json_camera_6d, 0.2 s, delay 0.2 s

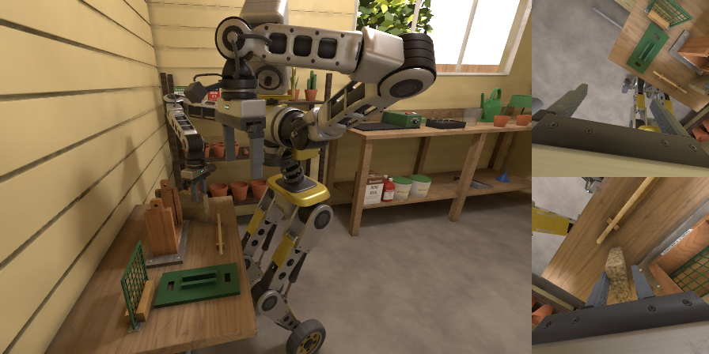R -254 74 913, 0 93 37, -37 34 -86, 38. L -47 -28 468, 1 93 37, -49 -32 81, 110. Base. Camera 514, -1 -93 -37
{"right": {"position": [-0.254, 0.074, 0.913], "rotation": [0.928, 0.134, -0.349, -0.373, 0.341, -0.863], "gripper": 0.038}, "left": {"position": [-0.047, -0.028, 0.468], "rotation": [-0.869, 0.186, -0.459, -0.495, -0.318, 0.809], "gripper": 0.110}, "base": [0.000, 0.000, 0.000]}

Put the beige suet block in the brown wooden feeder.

{"right": {"position": [-0.277, 0.066, 0.928], "rotation": [0.927, 0.134, -0.349, -0.374, 0.344, -0.861], "gripper": 0.038}, "left": {"position": [-0.047, -0.029, 0.467], "rotation": [-0.869, 0.186, -0.459, -0.495, -0.317, 0.809], "gripper": 0.110}, "base": [0.000, 0.000, 0.000]}
